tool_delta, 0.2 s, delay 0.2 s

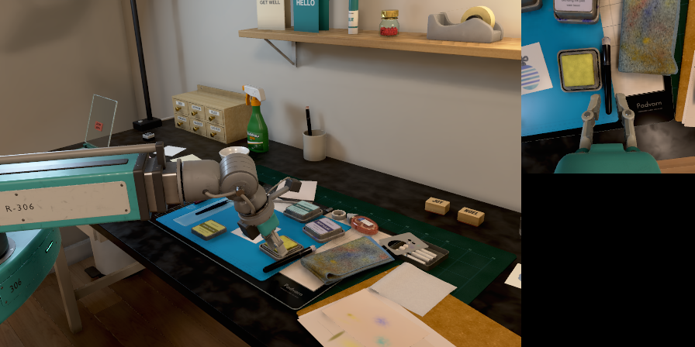R 7 512 845, 33 91 25, 58 1 -81, 21. Camera 570, -2 38 92, 100 5 0

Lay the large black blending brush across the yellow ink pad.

R493503497499498501500
